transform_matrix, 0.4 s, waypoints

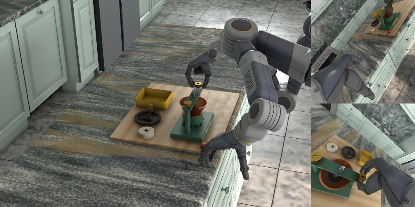R 483 -295 1042, -1 0 -100, 95 -32 -1, 30, tips 16 25 124, 24 69 125, 6 70 125, -10 41 61, -21 39 55. L 369 290 1084, 0 0 -100, -82 57 0, 96, tips 15 12 123, 21 -105 124, 4 -106 125, -13 -107 122, -28 -104 102. Base. Camera 384 1392 1865, 14 -87 -47, -99 -14 -3
right matrix: 0.321 0.947 -0.006 0.483 0.947 -0.321 0.004 -0.295 0.002 -0.007 -1.000 1.042; gripper: 0.030; thumb: 0.016 0.025 0.124; index: 0.024 0.069 0.125; middle: 0.006 0.070 0.125; ring: -0.010 0.041 0.061; little: -0.021 0.039 0.055
left matrix: -0.573 -0.819 -0.002 0.369 -0.819 0.573 0.005 0.290 -0.003 0.004 -1.000 1.084; gripper: 0.096; thumb: 0.015 0.012 0.123; index: 0.021 -0.105 0.124; middle: 0.004 -0.106 0.125; ring: -0.013 -0.107 0.122; little: -0.028 -0.104 0.102
base: 0.000 0.000 0.000

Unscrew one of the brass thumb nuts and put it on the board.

right matrix: 0.893 0.451 -0.005 0.485 0.451 -0.893 0.006 -0.293 -0.002 -0.008 -1.000 1.042; gripper: 0.022; thumb: 0.015 0.028 0.124; index: 0.024 0.064 0.125; middle: 0.006 0.065 0.125; ring: -0.010 0.041 0.066; little: -0.021 0.039 0.059
left matrix: -0.574 -0.819 -0.001 0.369 -0.819 0.574 0.004 0.290 -0.003 0.003 -1.000 1.084; index: 0.021 -0.106 0.124
